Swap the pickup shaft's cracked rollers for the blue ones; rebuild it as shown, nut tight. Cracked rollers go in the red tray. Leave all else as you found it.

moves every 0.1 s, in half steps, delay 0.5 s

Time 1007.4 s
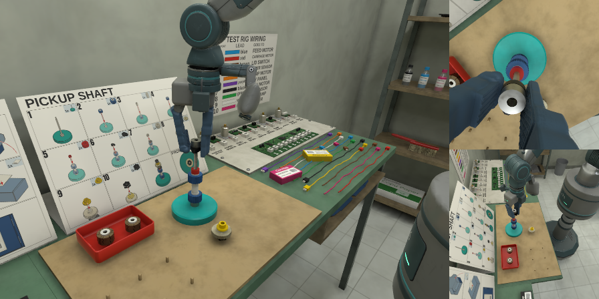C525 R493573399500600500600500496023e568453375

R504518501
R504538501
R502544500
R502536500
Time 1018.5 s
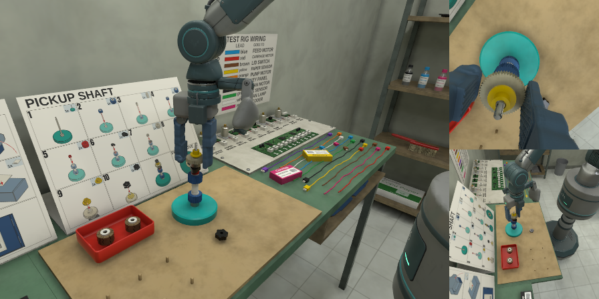C525 R496579398505600499595495471045e565457376

R540514443498500498500
R546546434498500498485
R543572437499500496500
R535586448499502496500
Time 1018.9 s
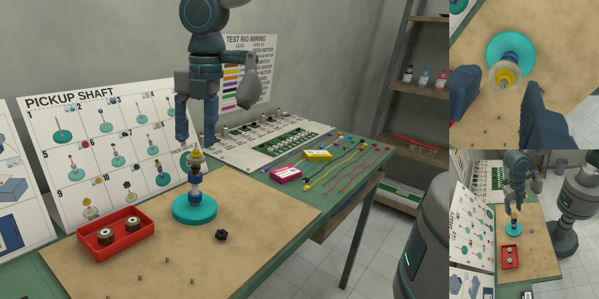C525 R496566398505600499595495471045e570451374

R528596461497502495500
R522598472
R516592483498500498500
R510580490
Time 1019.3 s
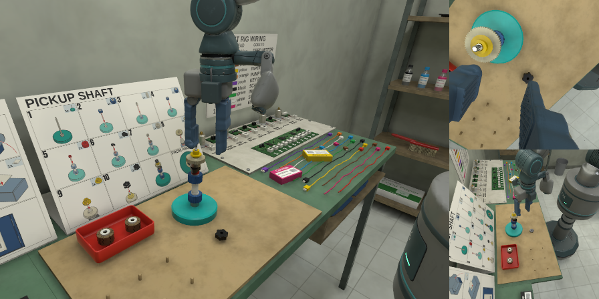C525 R504568386506600498595494471045e574447369

R507562495
R504542499
R504520501
hold
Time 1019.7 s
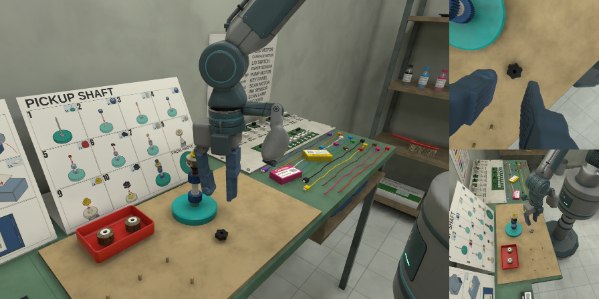C525 R509589377509600497595490470030e566454367

R502498500
hold
R502500500
R502510500
